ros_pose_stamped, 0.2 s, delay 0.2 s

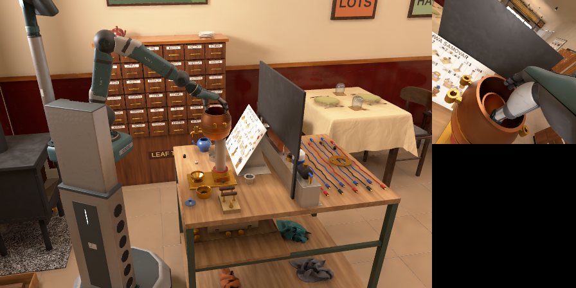R 331 -452 387, 19 -13 -97, 34 -92 19, 86, tips 17 3 127, 21 105 124, 5 104 126. Base. Camera -1167 -1005 974, 85 31 -43, 34 -94 -1
pose: {position: {x: 0.3312, y: -0.4520, z: 0.3866}, orientation: {x: 0.976, y: 0.183, z: 0.082, w: 0.080}}
gripper: {position: 0.0859}
thumb: {thumb_x: 0.0168, thumb_y: 0.0033, thumb_z: 0.1265}
index: {index_x: 0.0205, index_y: 0.1047, index_z: 0.1245}
middle: {middle_x: 0.0046, middle_y: 0.1038, middle_z: 0.1256}
base: {forward: 0.0000, left: 0.0000, turn_left: 0.000}

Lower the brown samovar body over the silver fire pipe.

pose: {position: {x: 0.3293, y: -0.4514, z: 0.3881}, orientation: {x: 0.974, y: 0.184, z: 0.085, w: 0.097}}
gripper: {position: 0.0960}
thumb: {thumb_x: 0.0197, thumb_y: -0.0395, thumb_z: 0.1076}
index: {index_x: 0.0345, index_y: 0.1315, index_z: 0.1075}
middle: {middle_x: -0.0104, middle_y: 0.1406, middle_z: 0.1087}
